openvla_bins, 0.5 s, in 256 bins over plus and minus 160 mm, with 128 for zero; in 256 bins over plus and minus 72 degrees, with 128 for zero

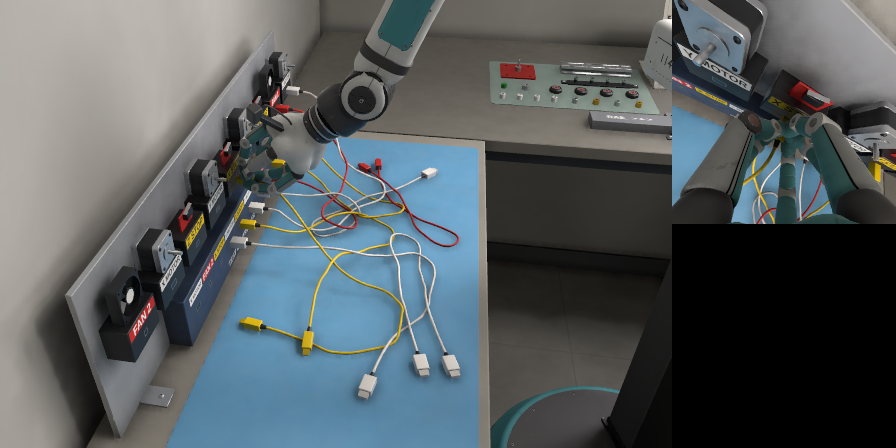R -141 -80 1030, -74 43 51, 42 -29 86, 5, tips 0 -8 142, 7 -2 141, 5 8 142, -3 14 144, -11 -9 144. Camera 688, -1 -81 -59

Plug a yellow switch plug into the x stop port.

121 127 129 128 128 128 64 128 130 125 127 129 126 126 126 124 129 127 125 130 129 125
